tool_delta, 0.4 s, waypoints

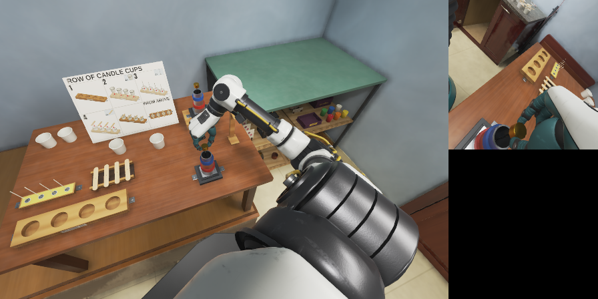R -73 535 436, -2 100 1, -87 -1 -49, 10, tips 16 29 124, 17 62 126, 7 45 62, -10 43 56, -22 42 51. Base. Head -45 52. Camera 721, 0 79 62, 100 0 0

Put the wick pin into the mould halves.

R501500506500500500490t503522493i502479492m500500500r499500500l500500500 B500500500
